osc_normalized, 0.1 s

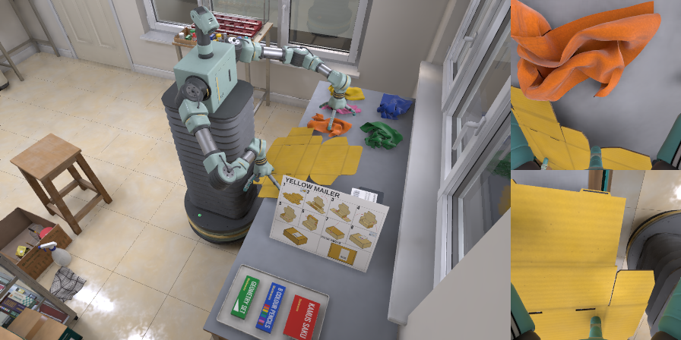R 383 -191 749, 23 -10 -97, -87 42 -25, 142, tips 0 -109 127, 95 55 129, -96 55 128. L 593 317 847, 1 0 -100, 89 46 1, 142, tips 0 109 127, 95 -55 129, -96 -55 129. Base. Camera 753 -1170 2036, -27 61 -75, 93 37 -3

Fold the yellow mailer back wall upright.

[0.004, 0.006, -0.001, -0.001, -0.115, -0.012, -1.00, 0.000, 0.000, 0.000, 0.000, 0.000, 0.000, 0.000, 0.000, 0.000, 0.021, -0.070, -0.017, -0.038, 0.007, -0.042, -1.00, 0.000, 0.000, 0.000, 0.000, 0.000, 0.000, 0.000, 0.000, 0.000, 0.000, 0.000, 0.000]
